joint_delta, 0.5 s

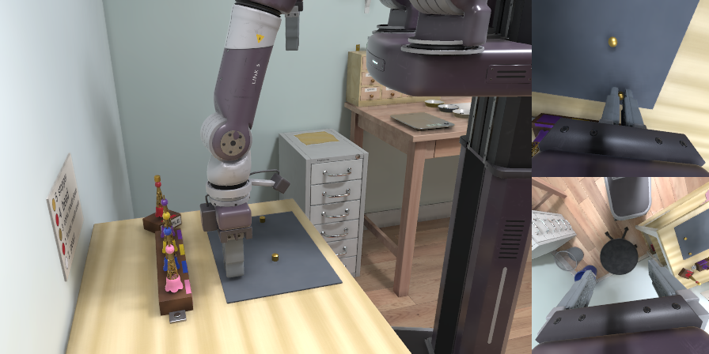R joints -11 7 6 134 0 33 11, 322 -138 330, 0 0 -100, 0 100 0, 94. L joints 27 49 54 60 0 18 -7, 402 363 21, 0 0 -100, -33 94 0, 11. Torso joints 832. Base. Camera 285 980 431, 9 -92 -37, -100 -9 -2

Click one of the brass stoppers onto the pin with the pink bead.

R500500500500500500500500 L513419459531501592487489 B500500500
